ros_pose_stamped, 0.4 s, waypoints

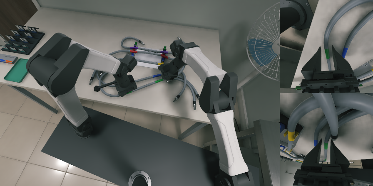R 504 27 27, -14 42 -90, -76 -62 -17, 26. L 313 239 28, 13 -10 -99, 75 66 3, 32. Camera 14 21 707, 44 16 -89, 34 -94 0
right_pose: {position: {x: 0.5038, y: 0.0268, z: 0.0266}, orientation: {x: -0.887, y: 0.402, z: 0.156, w: 0.168}}
right_gripper: {position: 0.0260}
left_pose: {position: {x: 0.3134, y: 0.2388, z: 0.0282}, orientation: {x: 0.413, y: 0.907, z: -0.019, w: 0.080}}
left_gripper: {position: 0.0324}

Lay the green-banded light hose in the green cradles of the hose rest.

right_pose: {position: {x: 0.5005, y: 0.0321, z: 0.0156}, orientation: {x: -0.889, y: 0.398, z: 0.160, w: 0.162}}
right_gripper: {position: 0.0198}
left_pose: {position: {x: 0.3133, y: 0.2385, z: 0.0126}, orientation: {x: 0.404, y: 0.913, z: -0.021, w: 0.047}}
left_gripper: {position: 0.0200}
